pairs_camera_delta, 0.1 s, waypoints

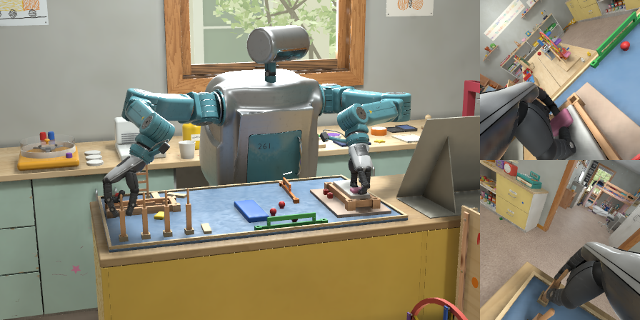R -289 125 1640, 8 100 -2, -96 7 -27, 7, tips 15 31 124, 15 62 126, 6 43 74. L 331 94 1868, 1 97 23, -21 -23 95, 13, tips 17 -27 107, 17 -66 108, 6 -45 63. Base. Camera 591, -1 -97 -24

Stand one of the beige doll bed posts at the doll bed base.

R: position x=+0 y=+0 z=+0 rotation rx=+0.1 ry=+0.7 rz=+0.1 grip=-7 thumb thumb_x=+0 thumb_y=+5 thumb_z=+0 index index_x=+1 index_y=-6 index_z=+0 middle middle_x=+0 middle_y=+1 middle_z=+0 | L: position x=+0 y=+0 z=+0 grip=-13 thumb thumb_x=+0 thumb_y=-7 thumb_z=-3 index index_x=+1 index_y=+8 index_z=-3 middle middle_x=+0 middle_y=+0 middle_z=+0 | base forward=+0 left=+0 turn_left=+0.0
